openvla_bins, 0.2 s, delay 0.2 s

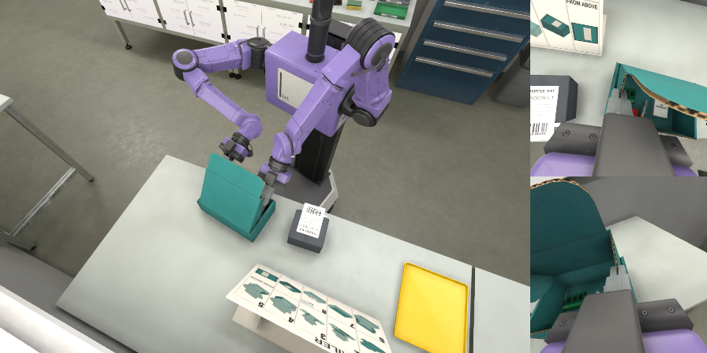R -171 -19 967, -57 81 -12, -78 -50 38, 2. L -2 81 893, -34 87 35, -87 -43 24, 2. Base. Camera 958, -2 -51 -86

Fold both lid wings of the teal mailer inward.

128 128 128 128 128 128 0 128 128 128 128 127 129 1 128 128 128
